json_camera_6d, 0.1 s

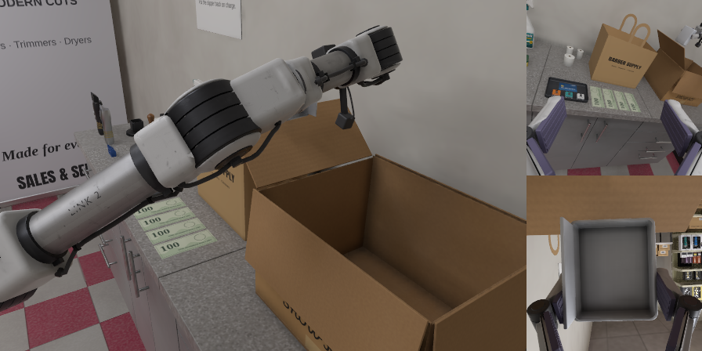R 62 -176 852, -54 10 83, -79 26 -55, 79. L -778 -194 1062, 96 -1 28, 28 6 -96, 96. Camera 648, 0 -90 -43
{"right": {"position": [0.062, -0.176, 0.852], "rotation": [0.270, 0.961, 0.066, -0.795, 0.261, -0.547], "gripper": 0.079}, "left": {"position": [-0.778, -0.194, 1.062], "rotation": [0.008, -0.998, -0.058, 0.278, 0.058, -0.959], "gripper": 0.096}}

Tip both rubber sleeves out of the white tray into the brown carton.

{"right": {"position": [0.068, -0.173, 0.846], "rotation": [0.169, 0.971, 0.168, -0.817, 0.234, -0.527], "gripper": 0.065}, "left": {"position": [-0.778, -0.194, 1.062], "rotation": [0.007, -0.998, -0.059, 0.279, 0.058, -0.959], "gripper": 0.096}}
